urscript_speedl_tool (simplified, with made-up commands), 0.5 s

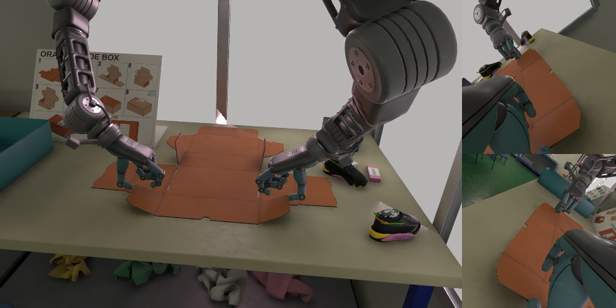R 128 463 731, -13 99 1, -99 -13 9, 27, tips 17 17 107, 16 74 108, 6 44 74, -10 40 66. L -197 467 760, 14 99 -1, -98 14 10, 28, tips 17 -16 108, 16 -74 107, 6 -44 74, -10 -40 66. Base. Camera 495, 2 43 90, 100 -4 0

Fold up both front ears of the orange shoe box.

right: speedl(in_tool([-0.001, 0.060, -0.045, 0.00, 0.00, 0.00]), a=5)
right: rq_move(198)
right: set_thumb([0.000, 0.001, -0.002])
right: set_index([0.000, 0.000, 0.000])
right: set_middle([0.000, 0.000, 0.000])
right: set_ring([0.000, 0.000, 0.000])
left: speedl(in_tool([-0.001, -0.060, -0.044, 0.00, 0.00, 0.00]), a=5)
left: rq_move(202)
left: set_thumb([0.000, -0.005, -0.003])
left: set_index([0.000, 0.000, 0.000])
left: set_middle([0.000, 0.000, 0.000])
left: set_ring([0.000, 0.000, 0.000])
set_base([0.000, 0.000, 0.000])
